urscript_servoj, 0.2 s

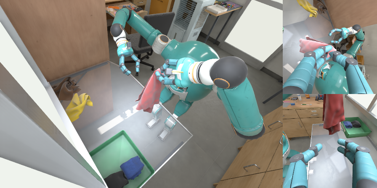R joints 115 111 -72 128 150 -46 39, 417 -160 1074, 20 82 -53, 98 -20 7, 40, tips 0 -29 145, 12 28 147, -12 28 147. L joints 122 59 -37 81 -51 92 -52, 470 41 1238, -12 -76 -64, -50 -51 70, 0, tips 0 4 145, 12 -2 147, -12 0 146. Torso joints 377. Base. Camera 814 228 1574, -50 -38 -78, -71 69 12
servoj([2.0067, 1.9391, -1.2531, 2.2285, 2.6206, -0.8061, 0.6741]) # right
rq_move(175) # right
set_thumb([0.000, -0.029, 0.145]) # right
set_index([0.012, 0.028, 0.147]) # right
set_middle([-0.012, 0.028, 0.147]) # right
servoj([2.1369, 1.0231, -0.6480, 1.4064, -0.8825, 1.6116, -0.9067]) # left
rq_move(255) # left
set_thumb([0.000, 0.004, 0.145]) # left
set_index([0.012, -0.002, 0.147]) # left
set_middle([-0.012, 0.000, 0.146]) # left
set_torso([0.377])
set_base([0.000, 0.000, 0.0000])

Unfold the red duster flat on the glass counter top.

servoj([2.0088, 1.9270, -1.2474, 2.2306, 2.6085, -0.7984, 0.6937]) # right
rq_move(192) # right
set_thumb([0.000, -0.024, 0.145]) # right
set_index([0.012, 0.023, 0.146]) # right
set_middle([-0.012, 0.023, 0.146]) # right
servoj([2.1281, 1.0037, -0.6219, 1.3982, -0.8973, 1.6296, -1.0391]) # left
set_thumb([0.000, -0.019, 0.131]) # left
set_index([0.012, 0.018, 0.136]) # left
set_middle([-0.012, 0.017, 0.136]) # left
set_base([0.000, 0.000, 0.0001])
